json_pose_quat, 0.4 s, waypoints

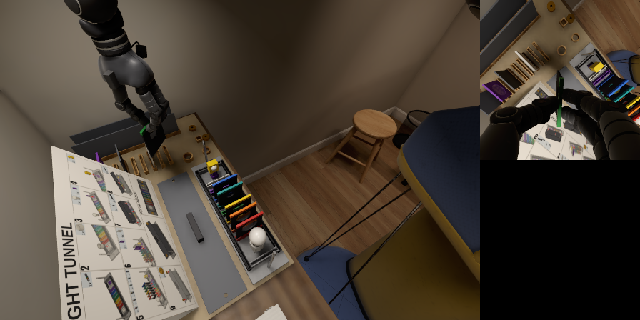R 720 -362 282, -4 2 -100, -91 40 5, 0, tips 0 -12 176, 15 11 177, -15 11 178. Base. Camera 549 94 663, -9 -62 -78, -99 13 1
{"arm": {"position": [0.720, -0.362, 0.282], "rotation": [0.011, 0.546, -0.838, -0.021], "gripper": 0.000, "thumb": [0.000, -0.012, 0.176], "index": [0.015, 0.011, 0.177], "middle": [-0.015, 0.011, 0.178]}, "base": [0.000, 0.000, 0.000]}

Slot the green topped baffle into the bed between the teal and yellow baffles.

{"arm": {"position": [0.601, -0.280, 0.280], "rotation": [0.009, 0.334, -0.942, -0.035], "thumb": [0.000, 0.006, 0.167], "index": [0.015, -0.002, 0.171], "middle": [-0.015, -0.003, 0.171]}}
